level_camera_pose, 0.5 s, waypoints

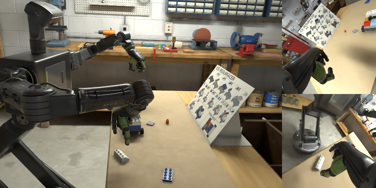R -52 455 827, 2 100 0, -54 1 84, 51, tips 15 1 125, 15 92 126, 6 43 75, -10 40 67, -21 39 59. L -8 379 1443, 0 100 0, -88 0 48, 12, tips 17 -28 107, 17 -66 108, 7 -44 74, -10 -40 66, -22 -39 59. Base. Camera 563, 2 33 94, 100 -5 0
R487614457502600500446501584051t500500500i500500500m500500500r500500500l500500500 L498595611500600500412500548012t500500500i500500500m500500500r500500500l500500500 B500500500

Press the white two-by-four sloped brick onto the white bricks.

R487625457501600500446500584051
